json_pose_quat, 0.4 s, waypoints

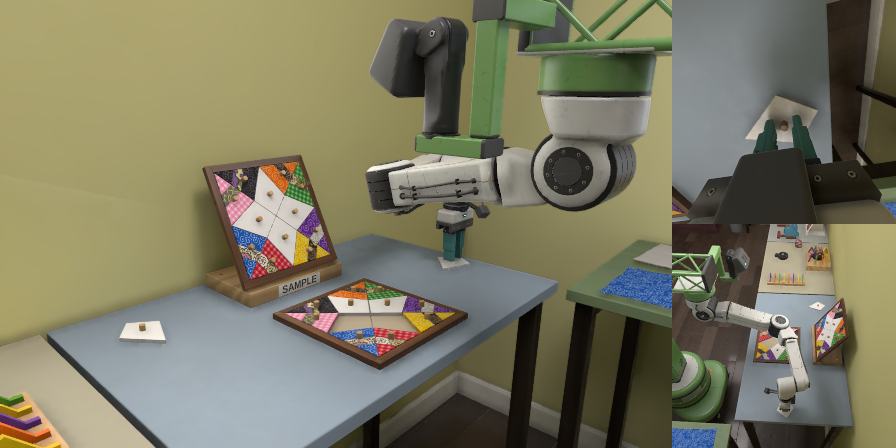R 745 -360 865, 0 0 -100, -3 -100 0, 25. Base. Camera 70 769 1290, 67 -69 -26, -72 -70 0
{"arm": {"position": [0.745, -0.360, 0.865], "rotation": [0.001, 1.000, -0.015, 0.001], "gripper": 0.025}, "base": [0.000, 0.000, 0.000]}

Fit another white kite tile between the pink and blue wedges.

{"arm": {"position": [0.744, -0.360, 0.862], "rotation": [0.002, 1.000, -0.011, 0.001], "gripper": 0.000}}
